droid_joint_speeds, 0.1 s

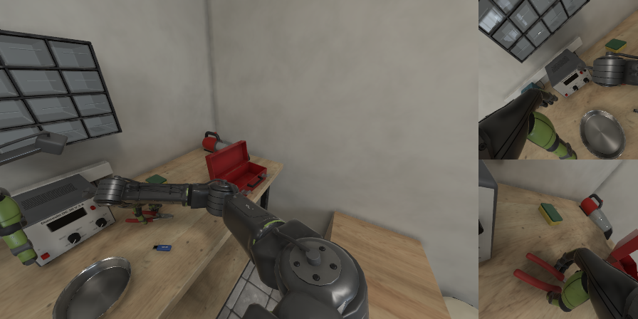R joints 72 30 -65 79 33 -109 96, 598 -267 33, 0 0 -100, 45 -89 0, 43, tips 15 18 124, 23 75 125, 6 75 125, -10 41 58, -21 41 52. L joints 127 12 -101 92 -90 79 -100, 492 -27 251, 0 0 -100, -100 0 0, 96, tips 15 12 123, 21 -106 124, 4 -106 125, -13 -107 122, -28 -104 102. Torso joints 404. Camera 74 -78 502, 48 -75 -46, -84 -54 0

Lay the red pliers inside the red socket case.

[0.20, 0.31, 0.18, 0.43, 0.19, -0.24, -0.36, 0.71, 0.000, 0.000, 0.000, 0.000, 0.000, 0.000, 0.000, 0.000, 0.000, 0.000, 0.000, 0.000, 0.000, 0.000, 0.000, 0.00, -0.01, 0.00, 0.00, 0.00, 0.00, 0.00, 0.00, 0.000, 0.000, 0.000, 0.000, 0.000, 0.000, 0.000, 0.000, 0.000, 0.000, 0.000, 0.000, 0.000, 0.000, 0.000, 0.000]
